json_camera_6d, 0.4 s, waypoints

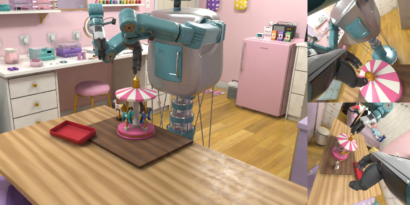R -243 -219 1500, -2 94 33, 19 32 -93, 46, tips 15 16 125, 24 77 125, 6 77 125. L -71 -134 1293, -2 95 33, -6 32 -94, 43, tips 15 -18 124, 24 -76 126, 7 -76 125. Base. Camera 587, 2 -94 -33
{"right": {"position": [-0.243, -0.219, 1.500], "rotation": [0.982, -0.043, 0.185, 0.189, 0.325, -0.927], "gripper": 0.046, "thumb": [0.015, 0.016, 0.125], "index": [0.024, 0.077, 0.125], "middle": [0.006, 0.077, 0.125]}, "left": {"position": [-0.071, -0.134, 1.293], "rotation": [0.998, 0.039, -0.053, -0.063, 0.325, -0.944], "gripper": 0.043, "thumb": [0.015, -0.018, 0.124], "index": [0.024, -0.076, 0.126], "middle": [0.007, -0.076, 0.125]}, "base": [0.000, 0.000, 0.000]}

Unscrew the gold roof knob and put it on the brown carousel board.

{"right": {"position": [-0.243, -0.219, 1.500], "rotation": [0.982, -0.043, 0.185, 0.189, 0.325, -0.927], "gripper": 0.046, "thumb": [0.015, 0.016, 0.124], "index": [0.024, 0.077, 0.126], "middle": [0.006, 0.078, 0.125]}, "left": {"position": [-0.069, -0.102, 1.302], "rotation": [0.998, 0.039, -0.053, -0.063, 0.325, -0.944], "gripper": 0.038, "thumb": [0.015, -0.020, 0.124], "index": [0.024, -0.074, 0.126], "middle": [0.007, -0.075, 0.125]}, "base": [0.000, 0.000, 0.000]}
